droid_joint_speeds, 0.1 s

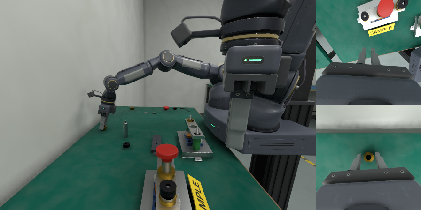R joints -12 81 5 37 -31 56 22, 708 -27 27, 24 2 -97, 9 -100 0, 42. L joints 51 3 10 103 -18 61 -55, 302 486 217, 0 0 -100, -35 -94 0, 15. Torso joints 508. Base. Camera 413 696 314, 2 -97 -23, -100 -2 1

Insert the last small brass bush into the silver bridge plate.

[0.00, 0.00, 0.00, -0.01, 0.00, 0.01, 0.00, 0.92, 0.00, 0.00, 0.00, 0.00, 0.00, 0.00, 0.00, 0.87, 0.000, 0.000, 0.000, 0.00]
